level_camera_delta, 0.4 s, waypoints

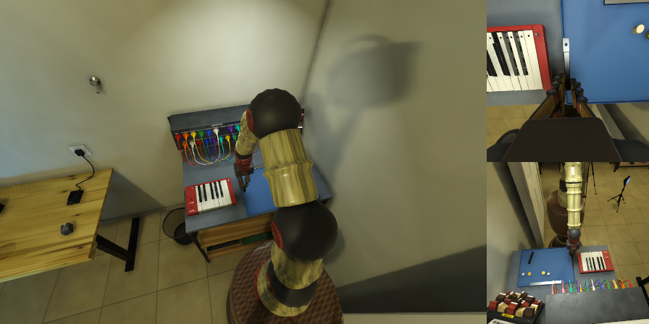R 4 845 546, 1 100 0, 97 -1 25, 10. Base. Camera 963, 0 76 64, 100 0 0

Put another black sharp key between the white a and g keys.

R365513488500499501497
